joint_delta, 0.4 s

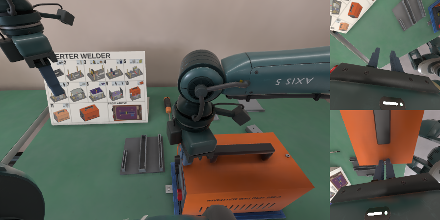R joints 106 9 -95 111 -75 82 159, 313 38 978, -1 0 -100, -86 -51 1, 7. L joints 151 78 -123 116 -67 110 9, 329 370 1097, -1 0 -100, -50 -87 0, 30. Torso joints 360. Base. Head 17 41. Camera 110 25 1296, 72 23 -66, 30 -95 0

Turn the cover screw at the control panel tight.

R500500500500500500501512 B500500500
